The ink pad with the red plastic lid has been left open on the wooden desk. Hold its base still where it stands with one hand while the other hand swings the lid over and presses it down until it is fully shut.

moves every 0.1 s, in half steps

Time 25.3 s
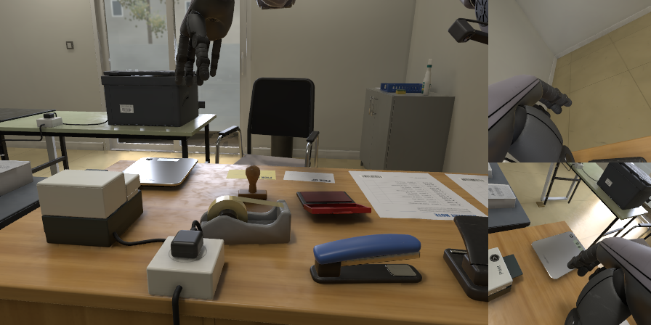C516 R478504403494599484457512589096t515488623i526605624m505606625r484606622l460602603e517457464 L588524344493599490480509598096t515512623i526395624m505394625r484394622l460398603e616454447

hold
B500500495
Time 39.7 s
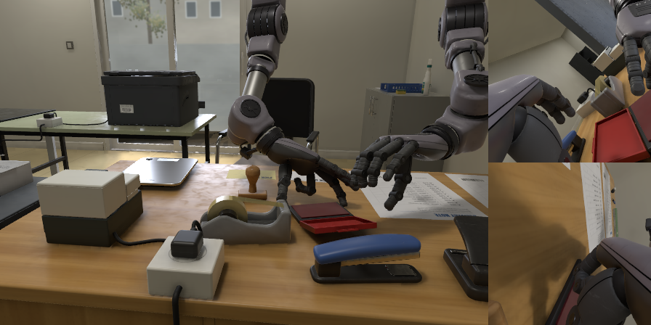C516 R531567409511576437597506524065t514502624i522542563m505624622r480645597l455623584e514476489 L555550385451578461578559520063t515492624i524414626m505414625r486414622l464414609e627478465

Rm500490503
Rm500489503
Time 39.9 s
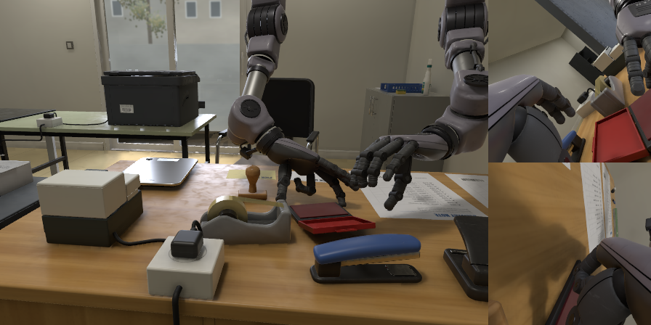C516 R531567409511576437597506524066t514501624i522542563m505622622r480645597l455623584e514476489 L555550385451578461578559520063t515492624i524414626m505414625r486414622l464414609e627478465

Rm500487504
Rm500487504 L499502498
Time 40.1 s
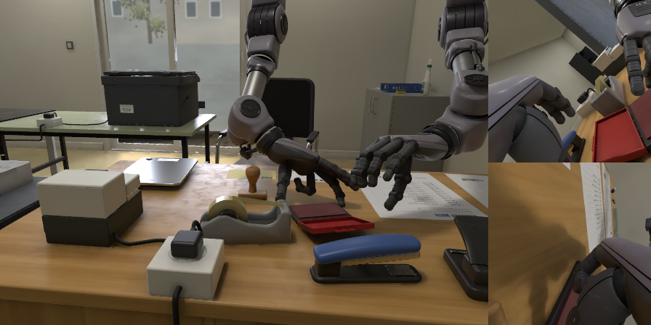C516 R531567409511576437597506524066t515499624i522542563m505619623r480645597l455623584e514476489 L555550385451578461578559520063t515492624i524414626m505414625r486414622l464414609e627478465

L488516492
L477530485500502500500
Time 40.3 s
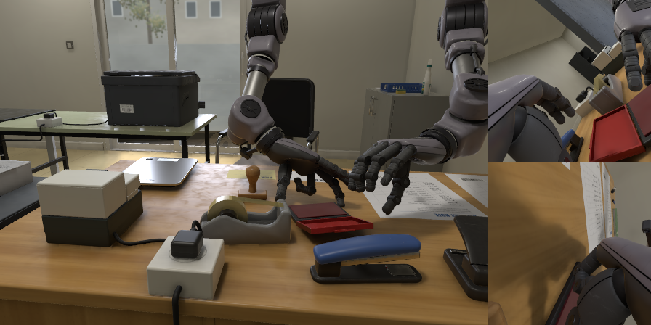C516 R531567409511576437597506524067t515498624i522542563m505618623r480645597l455623584e514475489 L554553384451578461578559520063t515492624i524414626m505414625r486414622l464414609e625478463

L475536482
L479534484
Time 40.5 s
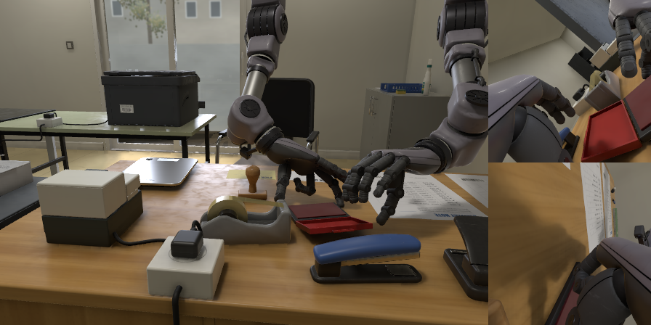C516 R531567409511576437597506524067t515498624i522542563m505618624r480645597l455623584e514476489 L551557382451578461578559520063t515492624i524414626m505414625r486414622l464414609e622478457

L483526488
L484516490
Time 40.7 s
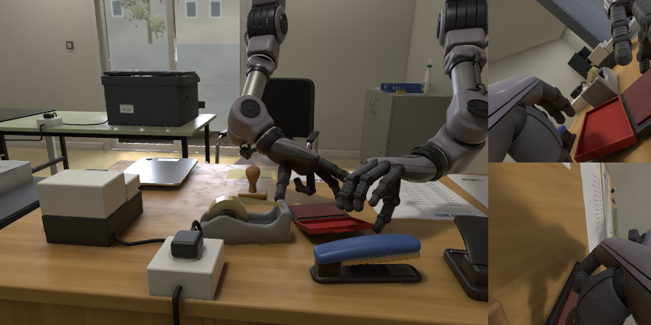C516 R531567409511576437597506524067t515497623i522542563m505618624r480645597l455623584e514476489 L549559381451578461578559520063t515492624i524414626m505414625r486414622l464414609e619478452

L486508493
L486502496
